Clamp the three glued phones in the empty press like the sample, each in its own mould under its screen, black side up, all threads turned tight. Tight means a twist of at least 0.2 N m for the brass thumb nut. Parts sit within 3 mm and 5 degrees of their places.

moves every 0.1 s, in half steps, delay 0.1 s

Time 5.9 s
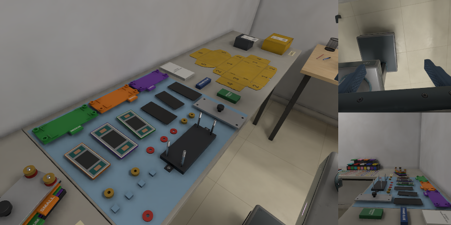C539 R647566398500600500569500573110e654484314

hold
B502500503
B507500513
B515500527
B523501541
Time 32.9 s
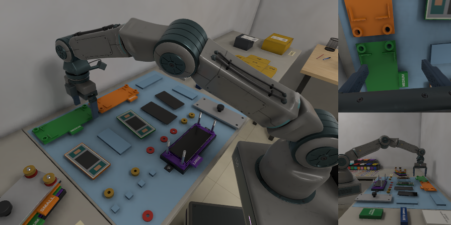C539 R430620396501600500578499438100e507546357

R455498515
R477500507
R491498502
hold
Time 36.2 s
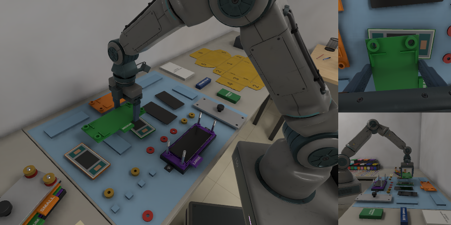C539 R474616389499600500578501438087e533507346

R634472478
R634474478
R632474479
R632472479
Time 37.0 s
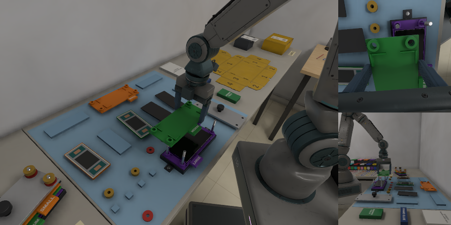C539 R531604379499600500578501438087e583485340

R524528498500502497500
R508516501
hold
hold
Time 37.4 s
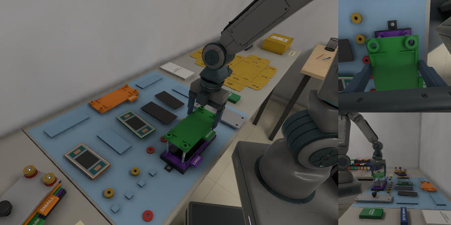C539 R536608379500600500578500437087e582485340

R498502501
R498510501
R500522500
R500532500
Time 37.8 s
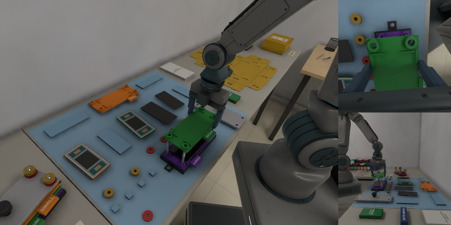C539 R536609379500600500578500437087e581485340

R500534500
R500534500
R500530500
R500518500
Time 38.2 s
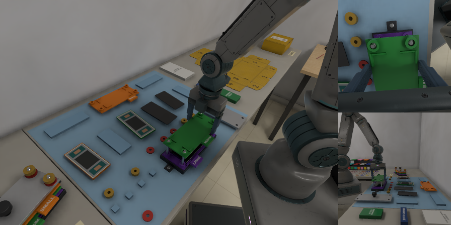C539 R536617379500600500578500437087e571487342

R500506500
R500500500498500501500
hold
hold
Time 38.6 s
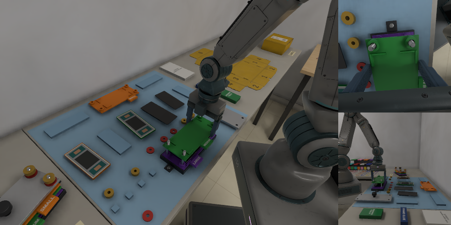C539 R536619379500600500578500437087e570487342

R500520500
R500540500
R500542500502500499500
R500526500
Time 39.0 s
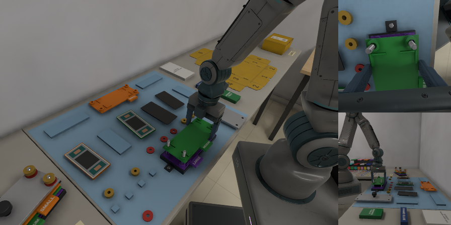C539 R536623379499600499578500437087e565489344

R500510500
hold
R500500500
hold
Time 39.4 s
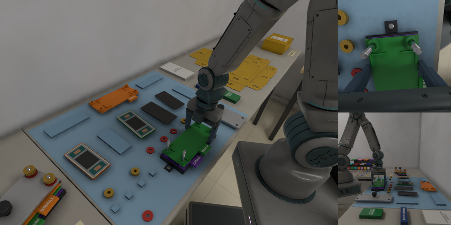C539 R536626379500600500578500437087e561490345

R500500500498500501511
hold
hold
hold
R499496498
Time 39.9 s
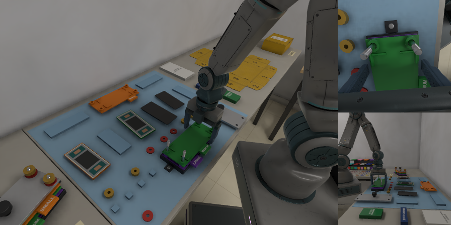C539 R536626379500600500578500437098e562490346

R494476500500496500500
R486458502500488500500
R463462506500468500500
R437484509500448500500
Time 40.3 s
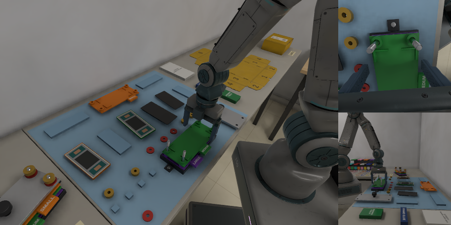C539 R534621379499600500581500442098e566488343

R415502515500434500500
R410508514500426500500
R407510514500424500500
R405510513500424500500
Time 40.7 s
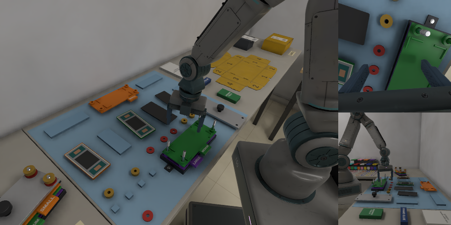C539 R520620381500600500598500479098e558491345

R407510514500426500500
R408510516501424502500
R407510514500424503500
R411508513498428501500
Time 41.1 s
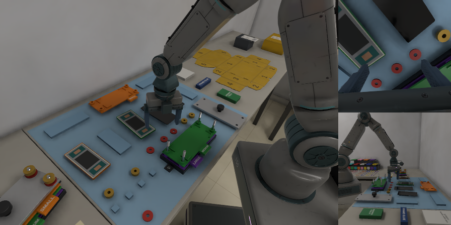C539 R501622384500600500595500532098e547497350

R427506510500442500500
R447506509501458502500
R471504503501476502500
hold
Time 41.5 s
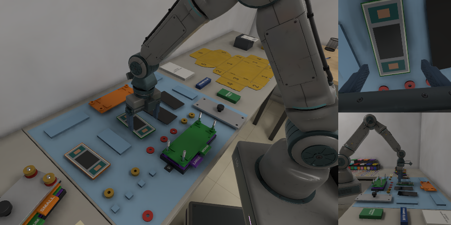C539 R485624387500600500573500569098e539503355

hold
hold
R501518502500502500487
R501534502
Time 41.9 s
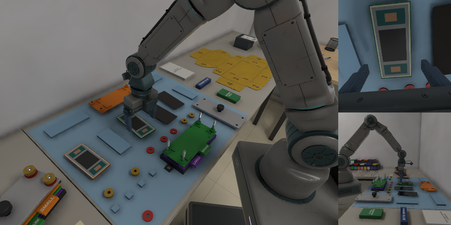C539 R484624387500600500570500572098e539504355

R500538500500500500500
R500526500
R500512500
hold
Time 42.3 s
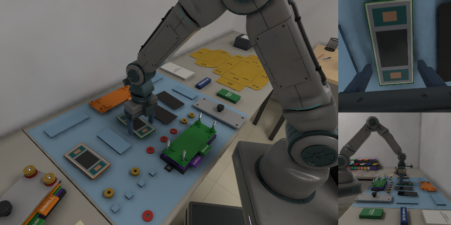C539 R484630387500600500570500571085e536507357

hold
hold
R500500500500500500481
hold
hold
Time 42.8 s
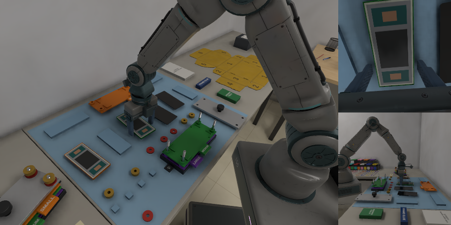C539 R484631387500600500570500571070e535507357

hold
R504486499500502500500
R507462496500506500494
R521448487500522500500
R542458475500546500500
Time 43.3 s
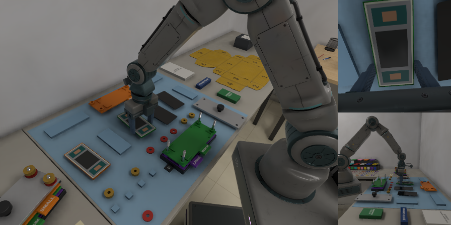C539 R485628387500600500571500570071e537505356

R561474464500566500500
R571482457500576500500
R573484456500578500500
R574486455500578500500
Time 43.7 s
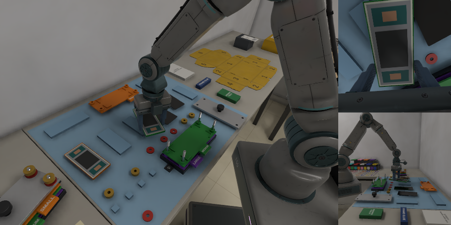C539 R496621380500600500593500535071e546498348

R573486456500580500500
R576486456500580500500
R574486457500580500500
R573486456499578498500
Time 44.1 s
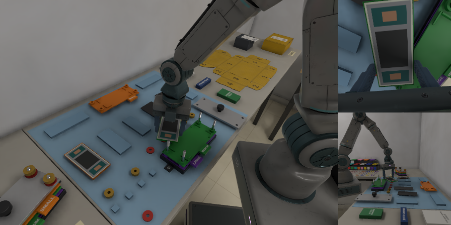C539 R511619371499600500598501480071e557491340

R558498463499564498500
R539522477500542500500
R518530490502520499500
R506518498
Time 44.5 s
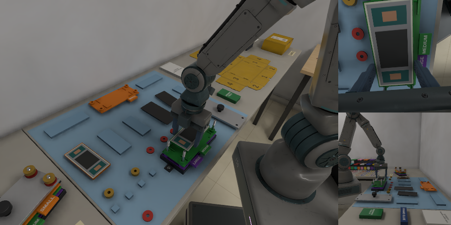C539 R523620363499600500578501438071e564489336

hold
R501498502500500500500
hold
R500504500
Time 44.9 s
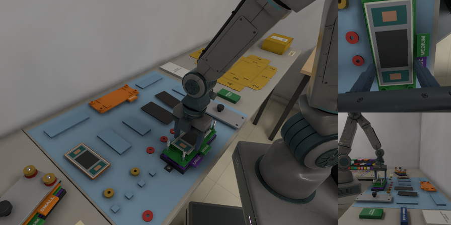C539 R524621363500600500578500437071e563489336

R500510500
R500514500
R500516500
R500512500
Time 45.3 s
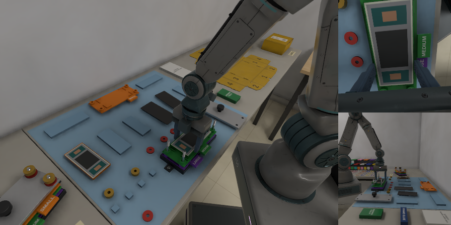C539 R524623363500600500578500437071e561489336

hold
R500500500
hold
hold
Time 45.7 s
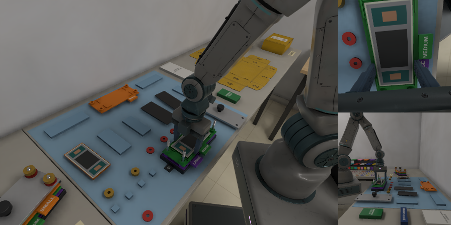C539 R524625363500600500578500437071e559490336

R500500500500500500511
hold
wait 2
R498488504500498500500
R497464508500494500500
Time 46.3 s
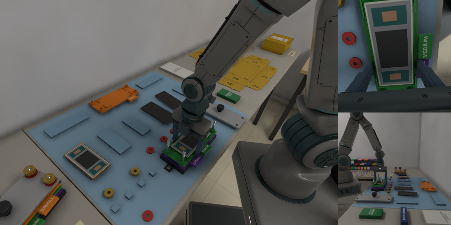C539 R524625363500600500578500437082e560490336

R488458523500478500500
R478476548500452500500
R466500571500434500500
R461510581500424500500
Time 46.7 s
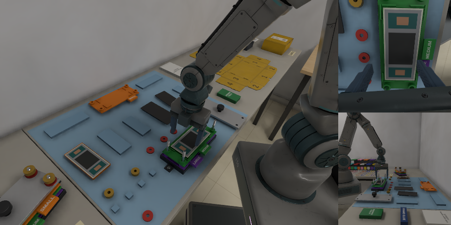C539 R521618368500600500587500451082e563489338

R463512582500422500500
R463514582500420500500
R461516584500420500500
R461514584500420500500
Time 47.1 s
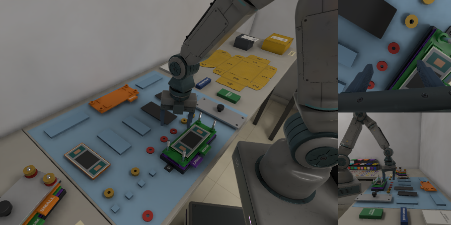C539 R514621385500600500600500503082e554493347

R461514584500420500500
R463514582500420500500
R466512574501428502500
R474508559500444503500
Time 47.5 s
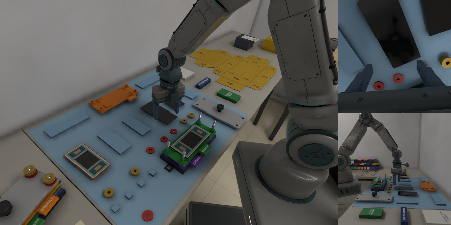C539 R506624402500600500583500556082e547500360

R484504537501464502500
R493502516500482500500
hold
hold
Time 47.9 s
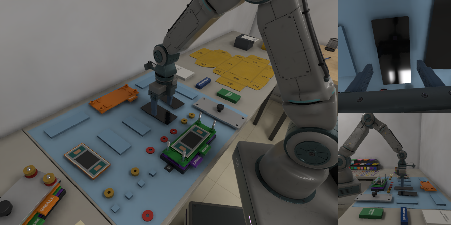C539 R502625411500600499563500578082e546503368

R500516500
R500532500
R500534500
R500524500
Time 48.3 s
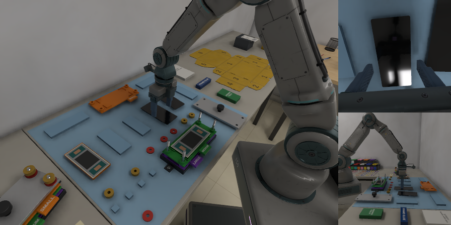C539 R502629411500600500563500578082e544506369

hold
hold
R500500500
hold
R500500500500500500482
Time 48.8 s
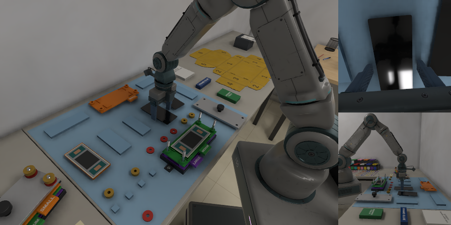C539 R502631411500600500563500578082e543506370

hold
hold
hold
R500496497500502500496
R503476492500508500500
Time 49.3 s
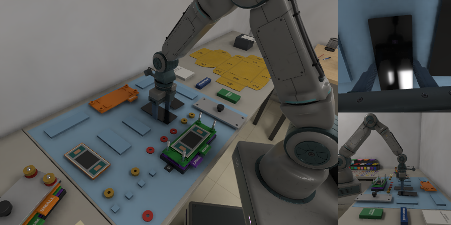C539 R502631411500600500563500578067e543506370

R510456481500518500500
R524450461500542500500
R537458439500564500500
R542462427500574500500
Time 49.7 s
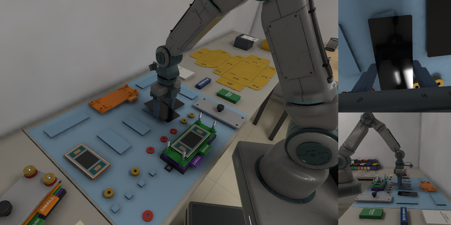C539 R505623405500600500578500563067e547501364

R543462424500578500500
R544462425499578498500
R544462425499578498500
R544462425500578500500
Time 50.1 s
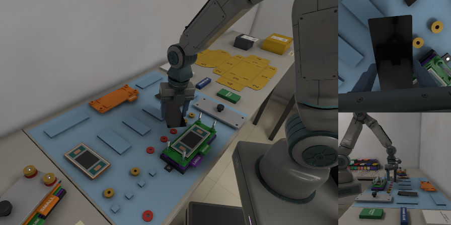C539 R514616389499600500599501513067e556493350

R542464427500580500500
R542464427497580500500
R541474428497576500500
R533514443500560500500
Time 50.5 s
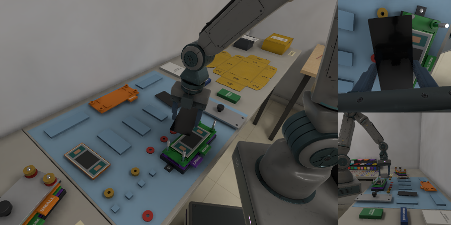C539 R524608372499600500588501453067e575486339

R521558461500542500500
R510572481499522498500
R505558496
R501530502
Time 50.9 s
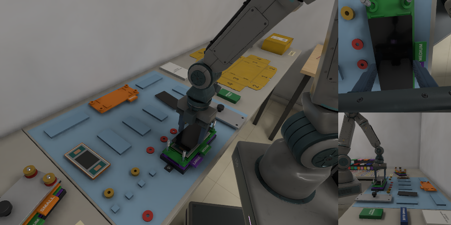C539 R527620367500600500578500437067e567488339

hold
R500500500
hold
hold
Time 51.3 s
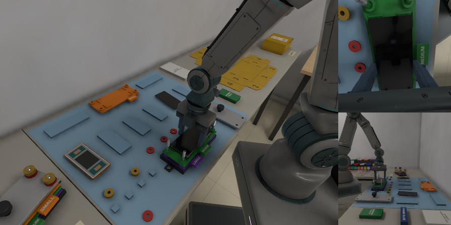C539 R527621367499600500578500437067e565488339

R500504500
R499508498
R499510498
R500510500
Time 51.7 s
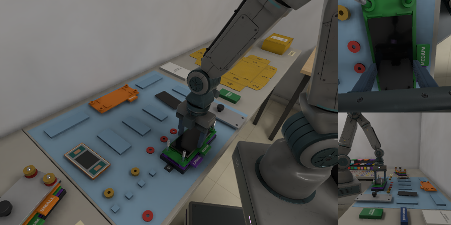C539 R527622367499600500578500437067e564489339

hold
hold
hold
R500502500500500500533
hold
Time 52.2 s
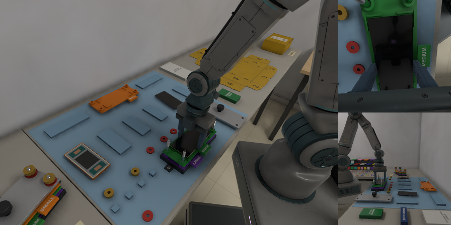C539 R527623367499600500578500437067e563489340

hold
hold
R495488504
R486470512
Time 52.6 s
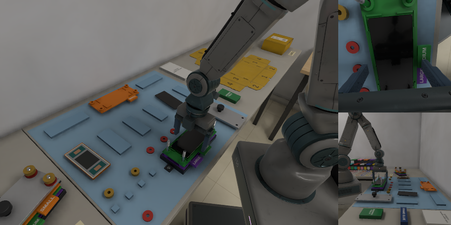C539 R527623367499600500578500437100e563489340

R465466530
R436482555
R412498573e433528529
R403504581
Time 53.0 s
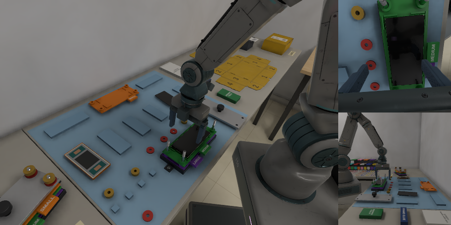C539 R518618375499600500578500437100e558491342

R403502583
R403502583
R402502582
R402502582
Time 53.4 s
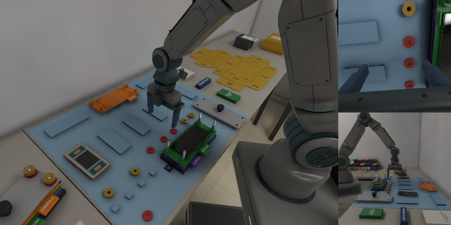C539 R500619390500600499578500437100e546498348

R403502583
R403504583
R403502583
R402502582
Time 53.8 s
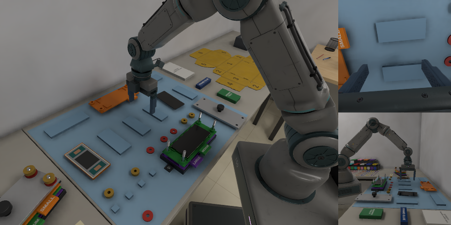C539 R480619407500600499578500437100e532510357

R402502582
R402502582
R413502574
R433502557
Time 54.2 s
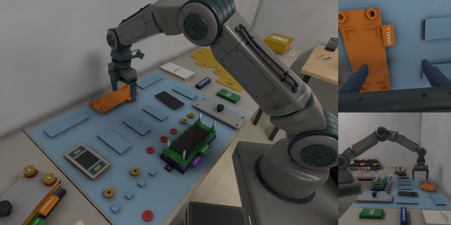C539 R458619426500600499578499437100e518534371

R459500535
R480498514
hold
hold
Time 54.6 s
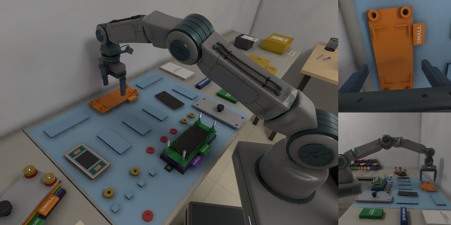C539 R451620432500600500578500437100e516542376

hold
hold
R498520501
R498540501
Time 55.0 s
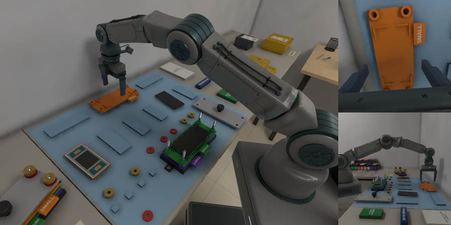C539 R451620432500600500578500437100e516542375

R501550502
R503542500
R502530499
R500522500
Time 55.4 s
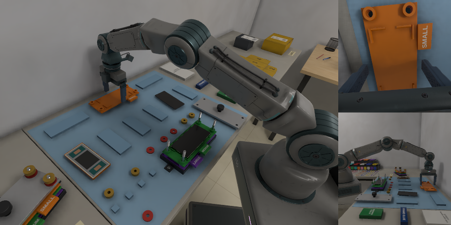C539 R451629432500600500578500437100e514546376

hold
hold
hold
hold
R500500500500500500476
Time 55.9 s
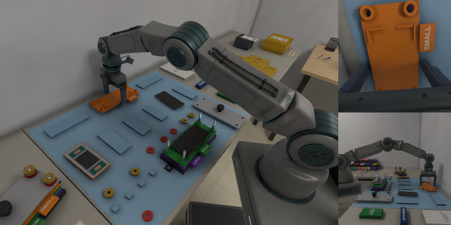C539 R451631432500600500578500437100e514546376

hold
hold
hold
R502496499
R509478492
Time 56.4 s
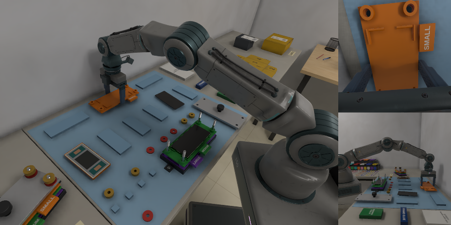C539 R451631432500600500578500437087e514546376

R523458480
R554452456
R583460434
R601466418
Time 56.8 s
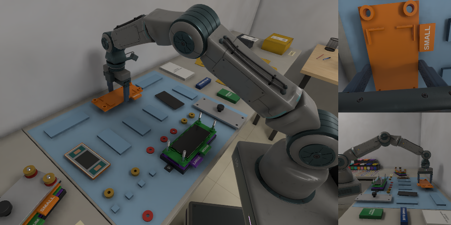C539 R458624426499600500578501437087e517536372

R606468417
R606468417
R606468417
R604468416
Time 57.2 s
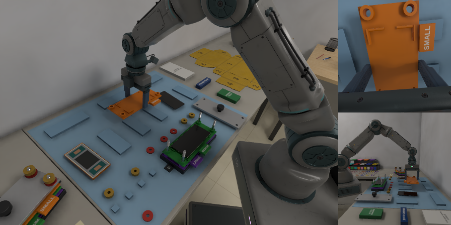C539 R482617407499600500578501437087e534508356

R604468416
R606468417
R606468417
R606468417
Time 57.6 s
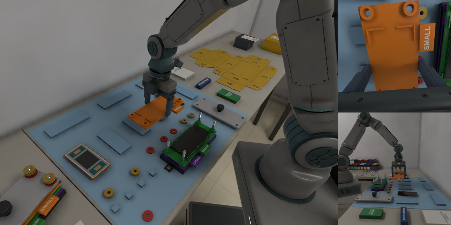C539 R503611390499600500578501437087e553494345

R603468417
R603468417
R596472425
R569498446
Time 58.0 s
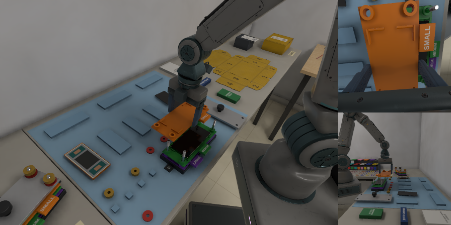C539 R524605373499600500578501437087e578485339

R536522472
R511524491
hold
hold
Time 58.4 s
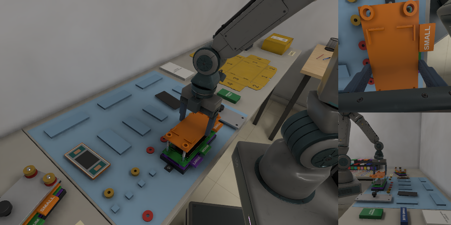C539 R529608369500600500578500437087e581485339

hold
hold
hold
R500512500
R500524500
